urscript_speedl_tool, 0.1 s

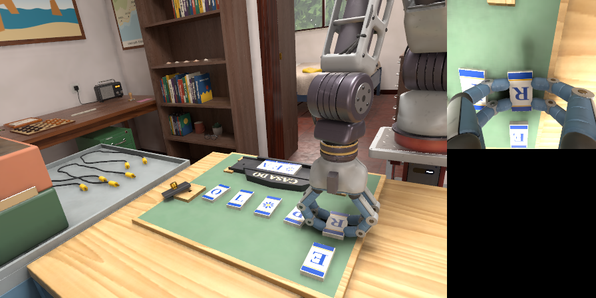R 173 358 447, 0 100 0, 85 0 -52, 30, tips 18 -24 130, 18 22 130, -18 22 129, -18 -24 130. Base. Camera 369, -4 36 93, 99 12 0

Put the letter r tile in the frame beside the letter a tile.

speedl(in_tool([0.000, 0.000, -0.052, 0.00, 0.00, 0.00]), a=5)
rq_move(224)
set_thumb([0.000, 0.000, 0.000])
set_index([0.000, 0.000, 0.000])
set_middle([0.000, 0.000, 0.000])
set_ring([0.000, 0.000, 0.000])
set_base([0.000, 0.000, 0.00])
